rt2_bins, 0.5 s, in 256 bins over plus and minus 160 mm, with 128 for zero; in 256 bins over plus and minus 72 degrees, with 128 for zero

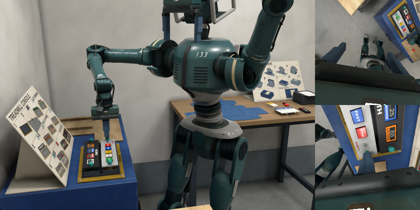R 406 -212 970, -1 0 -100, 82 -58 -1, 0. L 380 172 1385, 0 0 -100, 0 -100 0, 110. Base. Camera 1129 798 1472, -68 -67 -30, -70 72 -2

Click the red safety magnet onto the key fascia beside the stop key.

0 118 115 133 128 128 128 176 128 128 128 128 128 128 0 128 128 128
